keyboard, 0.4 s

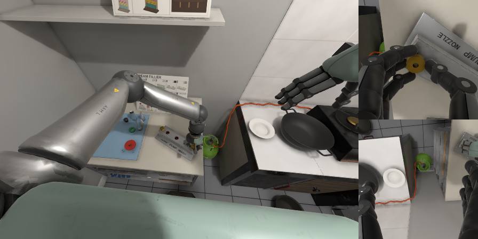R 375 244 244, 0 100 0, -99 0 10, 126, tips 0 -75 145, 23 74 147, 0 74 147, -23 74 147. L 82 695 314, 0 100 0, -100 0 10, 24, tips 0 18 145, 23 -10 145, 0 -24 147, -23 -10 145. Base. Camera 1604, 0 80 60, 100 0 0

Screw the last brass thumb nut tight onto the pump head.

L> d1 w3 e50 x15
